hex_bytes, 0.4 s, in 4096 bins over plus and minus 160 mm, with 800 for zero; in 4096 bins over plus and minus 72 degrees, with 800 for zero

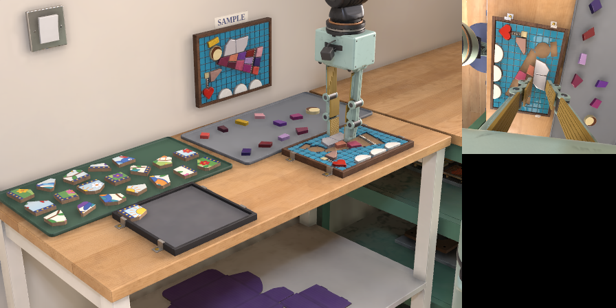R 252 682 1737, 0 100 0, -67 0 74, 41. Camera 723, -1 39 92, 100 2 0

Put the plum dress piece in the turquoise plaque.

80781F7898008007F2B65
